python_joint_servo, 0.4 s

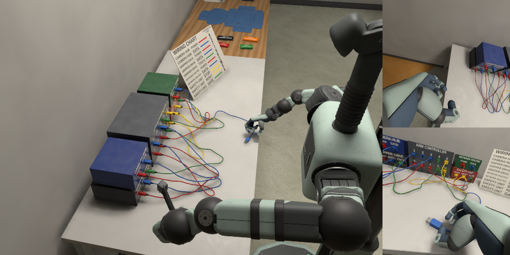R joints 115 131 43 115 30 -3 -80, 302 -414 835, 20 53 -82, 93 -36 0, 9, tips 14 24 90, 15 55 91, 6 36 61, -8 34 55. L joints 167 46 1 97 21 -52 23, 477 316 1151, -11 -84 -53, -64 -35 69, 15, tips 14 -20 91, 14 -59 92, 5 -37 62, -8 -34 55. Torso joints 763. Base. Camera 317 783 1867, 18 -74 -65, -98 -22 -1
right.servo_j([1.999, 2.293, 0.751, 2.005, 0.528, -0.053, -1.396])
right.gripper.move(0.009)
right.move_thumb(0.014, 0.024, 0.090)
right.move_index(0.015, 0.055, 0.091)
right.move_middle(0.006, 0.036, 0.061)
right.move_ring(-0.008, 0.034, 0.055)
left.servo_j([2.921, 0.803, 0.013, 1.692, 0.370, -0.910, 0.400])
left.gripper.move(0.015)
left.move_thumb(0.014, -0.020, 0.091)
left.move_index(0.014, -0.059, 0.092)
left.move_middle(0.005, -0.037, 0.062)
left.move_ring(-0.008, -0.034, 0.055)
torso.move(0.763)
base.move(0.000, 0.000, 0.000)

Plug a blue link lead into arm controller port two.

right.servo_j([2.093, 2.262, 0.590, 1.907, 0.451, -0.056, -1.452])
right.gripper.move(0.012)
right.move_thumb(0.014, 0.022, 0.091)
right.move_index(0.014, 0.057, 0.092)
right.move_middle(0.006, 0.036, 0.063)
right.move_ring(-0.008, 0.033, 0.055)
left.servo_j([2.923, 0.804, 0.011, 1.694, 0.370, -0.909, 0.400])
left.gripper.move(0.016)
left.move_thumb(0.014, -0.020, 0.090)
left.move_middle(0.005, -0.037, 0.063)
left.move_ring(-0.008, -0.033, 0.056)
